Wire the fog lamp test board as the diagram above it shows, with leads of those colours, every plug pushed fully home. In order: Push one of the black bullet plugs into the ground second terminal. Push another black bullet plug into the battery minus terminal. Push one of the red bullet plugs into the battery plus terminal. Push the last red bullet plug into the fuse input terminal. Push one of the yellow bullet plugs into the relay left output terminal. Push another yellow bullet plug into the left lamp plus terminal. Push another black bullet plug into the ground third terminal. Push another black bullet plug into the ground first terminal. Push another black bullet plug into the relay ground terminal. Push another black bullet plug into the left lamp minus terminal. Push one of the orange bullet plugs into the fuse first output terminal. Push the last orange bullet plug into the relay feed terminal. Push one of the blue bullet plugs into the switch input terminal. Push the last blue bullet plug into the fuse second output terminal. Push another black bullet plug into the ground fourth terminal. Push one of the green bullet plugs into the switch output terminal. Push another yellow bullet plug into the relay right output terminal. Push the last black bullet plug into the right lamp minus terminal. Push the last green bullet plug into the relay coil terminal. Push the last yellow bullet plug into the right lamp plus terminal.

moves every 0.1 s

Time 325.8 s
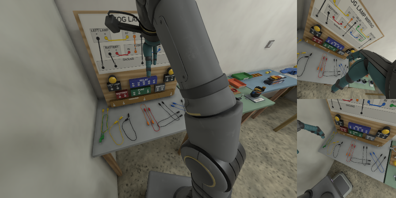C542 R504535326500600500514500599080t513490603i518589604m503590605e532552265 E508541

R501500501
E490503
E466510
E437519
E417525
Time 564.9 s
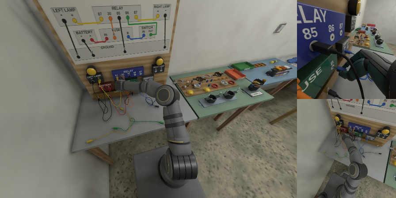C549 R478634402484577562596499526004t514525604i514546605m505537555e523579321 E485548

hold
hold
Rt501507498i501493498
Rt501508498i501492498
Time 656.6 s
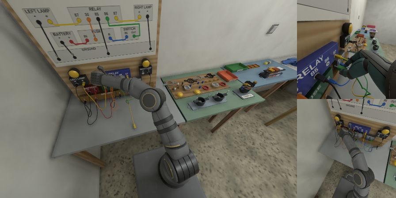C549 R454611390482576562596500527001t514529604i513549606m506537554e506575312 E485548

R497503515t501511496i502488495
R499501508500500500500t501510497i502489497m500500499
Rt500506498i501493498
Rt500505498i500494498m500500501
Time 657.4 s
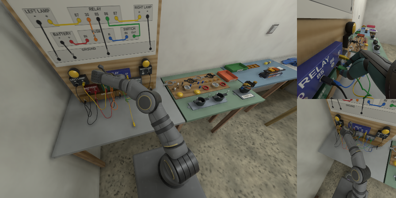C549 R453612393482576562596500527002t514528604i513549606m506537555e503579313 E485548

hold
hold
hold
hold
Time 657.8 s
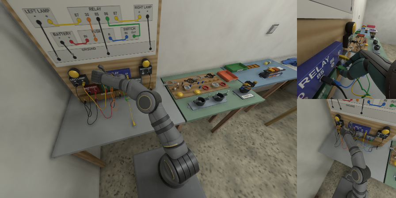C549 R453612393482576562596500527002t514529604i513549606m506537555e503579313 E485548

R501500501
R502501503
R502501504
R501500506
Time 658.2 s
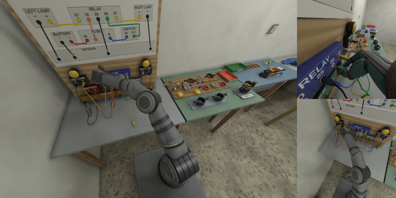C549 R453612394482576562596500527002t514528604i513549606m506537555e503579314 E485548

R500499506
R500498507
R500498507
R500499505
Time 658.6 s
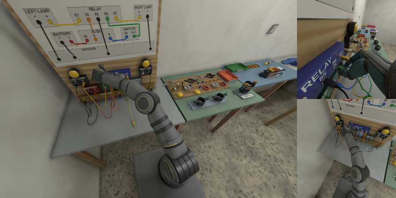C549 R453612396482576562596500527002t514529604i513549606m506537555e501581314 E485548

hold
R501500500t501507499i501493498
Rt501507498i501492497
Rm500501499
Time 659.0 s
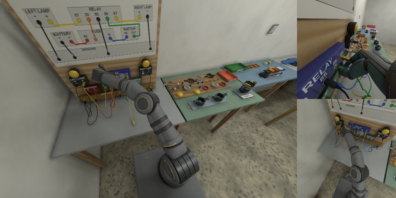C549 R453612396483576562596500527001t513529604i513549606m506537555e501581314 E485548

Ri501492498
hold
R501499501
hold
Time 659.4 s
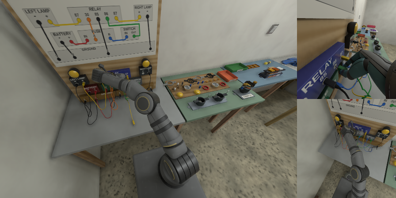C549 R453612396482576562596500527002t513529604i513549606m506538554e501581314 E485548

R500500503t501511497i502488496
R498500506t502515495i503484494m500500499
R497500509t503518494i504481492
R497500511t503520492i504478490
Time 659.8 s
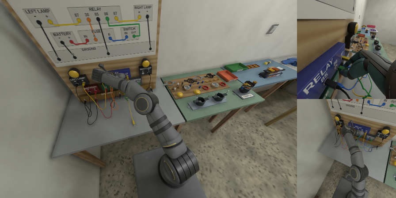C549 R453611397483576562596500527001t512530604i513549606m506538553e500582314 E485548

R497501511t504522490i505475488
R497501509t505525488i506473485
R495502509t506526487i506471484
R494503510
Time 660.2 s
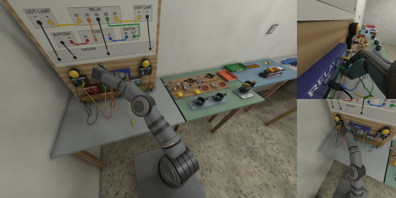C549 R452611399483576562596500526000t511532603i513550606m506538553e496586314 E485548

R494503510t505525488
R494504510t506524488
R494504509
hold
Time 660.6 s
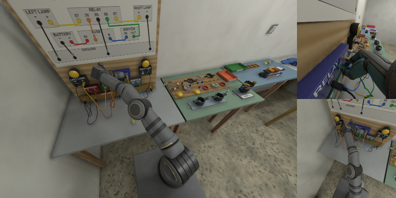C549 R451611401483576562597500526000t508533603i513551606m506538553e492590313 E485548

hold
hold
hold
hold
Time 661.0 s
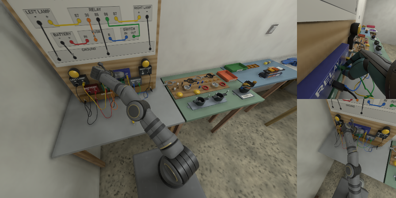C549 R450611401483576562597500526000t508533602i513551606m506538553e491591313 E485548

R498504503t506519492i505474488
R501504501t503507498i502490497
R502503499t500499500i500501500
R503503498t500499500
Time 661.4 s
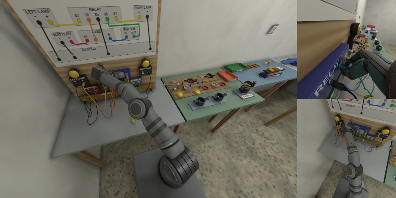C549 R451611400483576563596500526000t508532603i513552606m506538553e494588313 E485548

Rt500499500i500501500
R502501498t500498500i500502500
R503497495t500495500i499505499m500500501
R504494490t502487501i499509499m500498503
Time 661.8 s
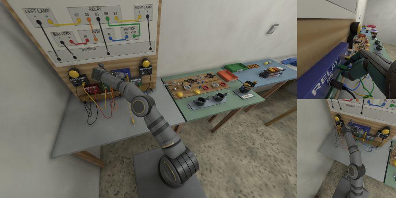C549 R452612399483576562596500527005t508529603i513555606m506538553e497585313 E485548

R508489481t503486501i500510499m500499503
R510486471501499500500t503490501i500507500m500499506
R512486457500499500500t502495501i500503500
R512488446499498499500t502498500m500500505
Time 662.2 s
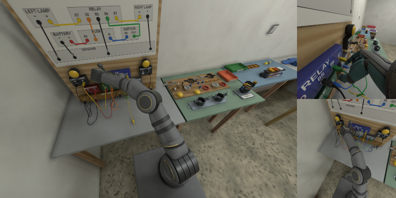C549 R454608391482576563596500528022t511516604i512564605m506536559e505576312 E485548

R510493437497498499500
R509498432497497499500t501499500
R508501430496497498500
R508504429495496498500
